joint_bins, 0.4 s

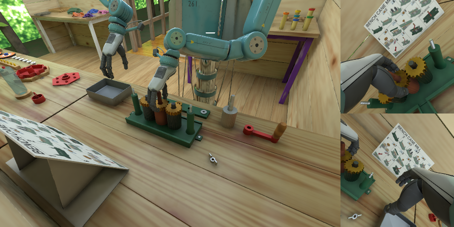R joints 96 51 -115 119 39 -61 87, 476 -211 192, 0 0 -100, 100 0 0, 72, tips 15 3 125, 21 90 125, 4 90 126. L joints 38 2 -51 87 -1 -83 52, 505 2 115, 0 0 -100, -100 0 0, 50, tips 15 -13 125, 21 -78 126, 4 -78 126. Torso joints 397. Base. Camera 905 312 484, -64 -42 -64, -51 86 -7

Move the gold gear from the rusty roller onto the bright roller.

128 128 128 128 128 128 128 191 128 128 128 128 128 128 128 128 128 131 128 130 135 130 119 126 87 130 113 122 128 139 125 128 135 126 128 128 128 128
